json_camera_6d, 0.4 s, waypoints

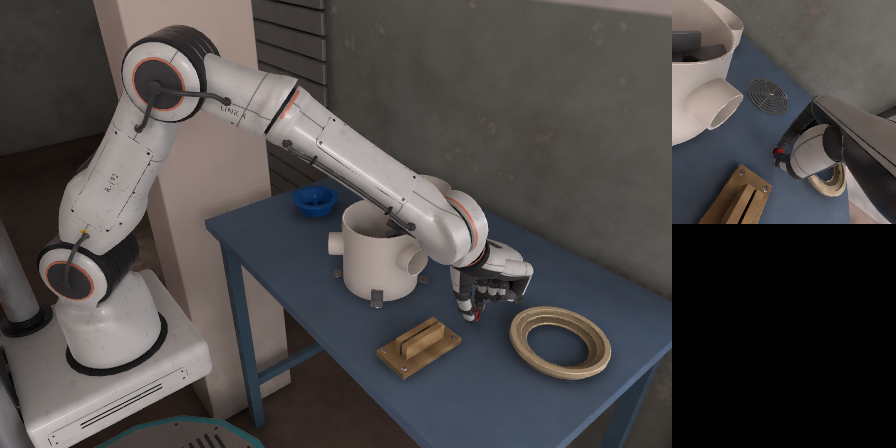R 256 155 926, 6 83 55, 74 -41 53, 0, tips 21 51 176, 23 79 178, 9 61 94, -14 58 83, -30 58 75. Base. Camera 664, -2 -85 -53
{"arm": {"position": [0.256, 0.155, 0.926], "rotation": [-0.669, -0.379, 0.639, 0.741, -0.407, 0.534], "gripper": 0.000, "thumb": [0.021, 0.051, 0.176], "index": [0.023, 0.079, 0.178], "middle": [0.009, 0.061, 0.094], "ring": [-0.014, 0.058, 0.083], "little": [-0.030, 0.058, 0.075]}, "base": [0.000, 0.000, 0.000]}

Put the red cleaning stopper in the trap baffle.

{"arm": {"position": [0.227, 0.082, 0.906], "rotation": [-0.670, -0.379, 0.638, 0.741, -0.406, 0.535], "gripper": 0.000, "thumb": [0.024, 0.074, 0.168], "index": [0.027, 0.058, 0.170], "middle": [0.009, 0.063, 0.090], "ring": [-0.015, 0.060, 0.079], "little": [-0.030, 0.058, 0.074]}, "base": [0.000, 0.000, 0.000]}
